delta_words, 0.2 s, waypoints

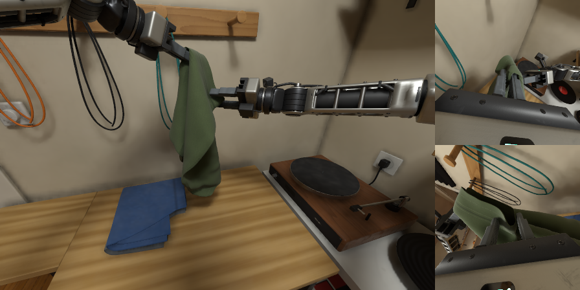R -2 106 477, -93 4 37, 25 79 56, 38. L -79 1 465, 64 42 64, 71 0 -70, 9. Base. Head -14 29. Camera 1341, 0 48 88, 100 0 0

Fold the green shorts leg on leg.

R up 1 near 1 tipaway 0 close 20 L near 1 ccw 1 close 4 B500500499
